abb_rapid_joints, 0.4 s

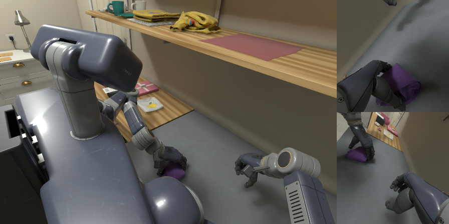R joints 71 93 -80 104 113 -65 -30, 439 -211 949, 0 0 -100, 48 87 0, 35, tips 15 21 125, 21 72 125, 4 72 125, -13 72 122, -28 74 109. L joints 32 78 -108 134 32 -83 87, 327 40 825, 0 0 -100, -93 37 0, 96, tips 15 12 123, 21 -106 124, 4 -106 125, -12 -107 121, -28 -103 103. Torso joints 481. Base. Camera -33 -331 1495, 54 62 -57, 77 -64 4
T_ROB_R: MoveAbsJ [71.1,93.1,-80.4,104.5,112.9,-65.3,-29.7], vmax, fine, tool0;
T_ROB_R: g_MoveTo 35.5;
T_ROB_R: Set_thumb [15.2,21.3,124.7];
T_ROB_R: Set_index [20.8,71.7,125.4];
T_ROB_R: Set_middle [4.1,71.9,125.4];
T_ROB_R: Set_ring [-12.7,72.5,121.9];
T_ROB_R: Set_little [-27.5,74.2,109.3];
T_ROB_L: MoveAbsJ [31.6,78.4,-107.6,134.3,32.2,-82.9,86.9], vmax, fine, tool0;
T_ROB_L: g_MoveTo 96.0;
T_ROB_L: Set_thumb [15.0,12.1,123.0];
T_ROB_L: Set_index [21.1,-106.3,123.9];
T_ROB_L: Set_middle [4.2,-106.3,125.2];
T_ROB_L: Set_ring [-12.2,-107.2,121.2];
T_ROB_L: Set_little [-27.6,-102.8,103.1];
Set_torso [480.6];
Set_base [0.0,0.0,0.0];

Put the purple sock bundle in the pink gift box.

T_ROB_R: MoveAbsJ [71.1,93.1,-80.4,104.4,112.9,-65.3,-29.7], vmax, fine, tool0;
T_ROB_R: g_MoveTo 35.7;
T_ROB_R: Set_thumb [15.3,21.5,124.7];
T_ROB_R: Set_index [20.8,71.8,125.4];
T_ROB_R: Set_middle [4.0,72.5,125.3];
T_ROB_R: Set_little [-27.6,73.9,108.7];
T_ROB_L: MoveAbsJ [32.1,77.0,-110.4,133.5,29.1,-81.7,87.3], vmax, fine, tool0;
T_ROB_L: Set_thumb [15.0,13.0,122.6];
T_ROB_L: Set_index [21.1,-106.4,123.8];
T_ROB_L: Set_middle [4.2,-107.0,124.9];
T_ROB_L: Set_little [-27.9,-104.7,102.7];
Set_base [0.0,0.1,0.0];
